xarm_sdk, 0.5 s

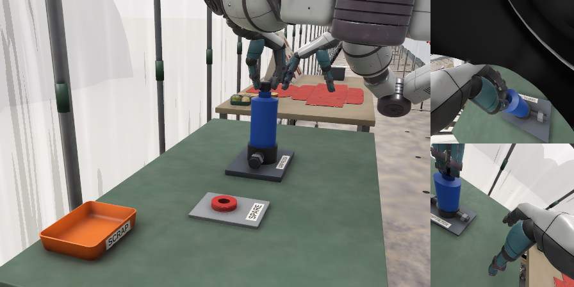R 670 -181 953, 0 0 -100, 100 0 0, 119, tips 21 -14 152, 30 130 154, 6 130 155. L 762 56 996, 0 1 -100, 75 66 0, 22, tips 21 -36 153, 34 -79 155, 8 -78 154. Base. Camera 556 1124 1171, 29 -91 -31, -95 -31 1
right.set_servo_cartesian([670.1, -180.9, 953.5, -180.0, 0.0, 90.0])
right.set_gripper_position(850)
right.move_thumb(21.3, -13.6, 151.9)
right.move_index(30.0, 129.6, 153.6)
right.move_middle(5.7, 130.3, 154.5)
left.set_servo_cartesian([762.1, 56.3, 996.0, 179.8, -0.5, 131.4])
left.set_gripper_position(156)
left.move_thumb(21.0, -36.3, 153.1)
left.move_index(34.5, -78.6, 154.6)
left.move_middle(8.4, -78.4, 153.8)
base.move(0.0, 0.0, 0.0)

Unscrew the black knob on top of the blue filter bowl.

right.set_servo_cartesian([669.6, -180.8, 954.0, -180.0, 0.0, 90.0])
right.move_thumb(21.2, -13.5, 151.9)
left.set_servo_cartesian([761.6, 55.6, 995.9, 179.4, -0.3, 185.1])
left.set_gripper_position(49)
left.move_thumb(24.9, -64.2, 144.1)
left.move_index(31.5, -65.6, 150.6)
left.move_middle(8.7, -67.3, 149.8)
base.move(0.2, -0.1, 0.0)
